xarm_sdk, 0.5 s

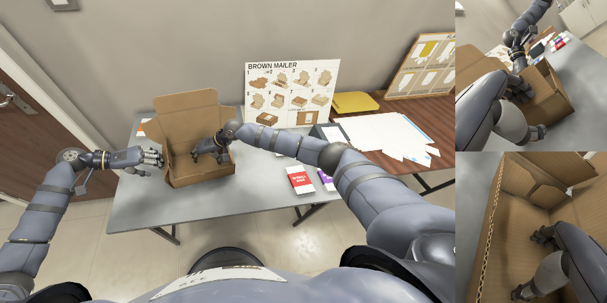R 524 35 16, 1 0 -100, 23 97 0, 88, tips 15 -4 125, 21 98 126, 4 101 124, -13 100 122, -27 98 106. L 455 223 94, 8 -47 -88, -15 86 -48, 49, tips 15 -14 124, 21 -78 125, 4 -79 125, -12 -80 122, -28 -82 109. Base. Head -6 54. Camera 121 -7 628, 59 -6 -81, -11 -99 0
right.set_servo_cartesian([523.7, 34.9, 15.9, 179.8, 0.6, 166.8])
right.set_gripper_position(783)
right.move_thumb(15.0, -3.8, 124.9)
right.move_index(20.8, 98.3, 125.7)
right.move_middle(3.7, 101.1, 124.0)
right.move_ring(-12.6, 99.7, 121.5)
right.move_little(-27.4, 98.0, 105.6)
left.set_servo_cartesian([455.0, 222.6, 94.1, -151.3, 0.2, -170.2])
left.set_gripper_position(437)
left.move_thumb(15.1, -14.4, 124.4)
left.move_index(20.8, -78.4, 125.2)
left.move_middle(4.2, -79.2, 125.3)
left.move_ring(-12.5, -80.2, 121.6)
left.move_little(-27.8, -82.2, 109.4)
base.move(0.0, 0.0, 0.0)
head.move(-6.1, 53.9)

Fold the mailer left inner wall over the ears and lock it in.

right.set_servo_cartesian([522.0, 30.9, 4.9, 181.0, 0.0, 166.9])
right.set_gripper_position(784)
right.move_thumb(14.5, -4.5, 124.4)
right.move_index(20.9, 98.3, 125.7)
right.move_middle(4.5, 99.2, 125.3)
right.move_ring(-12.6, 99.8, 121.5)
right.move_little(-27.6, 99.4, 104.9)
left.set_servo_cartesian([465.1, 171.9, 75.5, -151.2, 0.2, -170.2])
left.set_gripper_position(448)
left.move_thumb(15.4, -14.5, 124.1)
left.move_index(20.9, -79.8, 125.1)
left.move_middle(4.2, -79.6, 125.3)
left.move_ring(-12.5, -80.0, 121.6)
left.move_little(-27.3, -81.4, 109.2)
base.move(0.1, 0.0, 0.0)
head.move(-5.9, 53.9)
